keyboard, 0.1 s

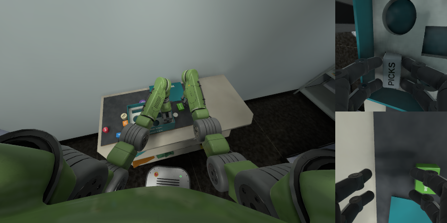R 171 678 505, 18 98 6, -94 19 -29, 53, tips 18 -34 147, 18 35 147, -18 35 147, -18 -34 146. L -6 681 359, 8 94 -33, -24 34 91, 26, tips 18 22 146, 18 -20 146, -18 -20 146, -18 22 146. Base. Camera 790, 0 85 52, 100 0 0

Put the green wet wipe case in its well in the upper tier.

R> a1 x1 L> r8 w1 index 0 -1 0 middle 0 -2 0
